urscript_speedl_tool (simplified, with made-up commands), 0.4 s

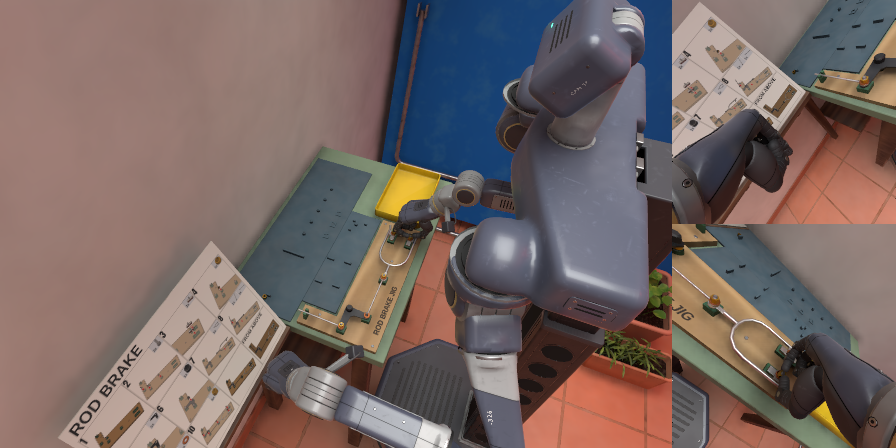R 199 982 784, 0 100 0, -96 0 28, 0, tips 16 35 106, 20 55 108, 7 44 72, -10 41 64, -21 41 57. L -89 939 361, 0 100 0, 66 -1 -75, 0, tips 21 -44 80, 18 -47 124, 6 -44 74, -10 -40 66, -22 -39 60. Base. Camera 1005, 0 76 65, 100 0 0

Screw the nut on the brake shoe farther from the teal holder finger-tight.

right: speedl(in_tool([0.000, 0.000, 0.000, 0.00, 0.00, 0.00]), a=5)
right: rq_move(244)
right: set_thumb([0.001, -0.021, 0.006])
right: set_index([-0.004, 0.024, 0.006])
right: set_middle([0.000, 0.000, 0.000])
right: set_ring([0.000, 0.000, 0.000])
right: set_little([0.000, 0.000, 0.000])
left: speedl(in_tool([0.000, 0.000, 0.000, 0.00, 0.00, 0.00]), a=5)
left: rq_move(255)
left: set_thumb([0.000, 0.000, 0.000])
left: set_index([0.000, 0.000, 0.000])
left: set_middle([0.000, 0.000, 0.000])
left: set_ring([0.000, 0.000, 0.000])
left: set_little([0.000, 0.000, 0.000])
set_base([0.000, 0.000, 0.000])
